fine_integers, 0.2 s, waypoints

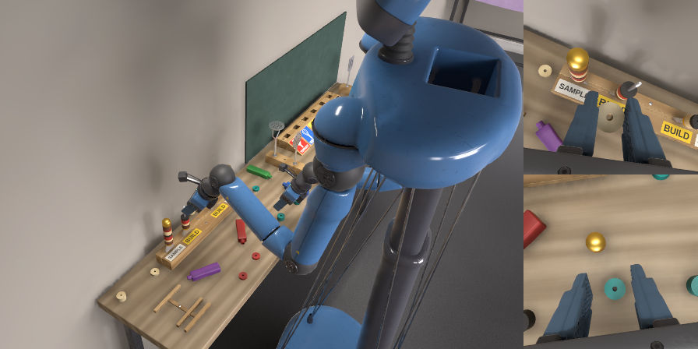R 336 -198 79, 50 -6 -87, -12 -99 0, 42. L 552 90 225, 57 -6 -82, 2 -100 9, 28. Base. Camera -54 1046 1296, 27 -72 -64, -93 -38 3
33569,-19827,7890,30010,-1737,8019,4177,55201,8999,22473,29215,708,9220,2754,0,0,0

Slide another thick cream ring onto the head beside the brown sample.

33512,-19928,7592,30010,-1737,8002,4177,56805,6427,22279,29443,128,8464,0,10,9,3
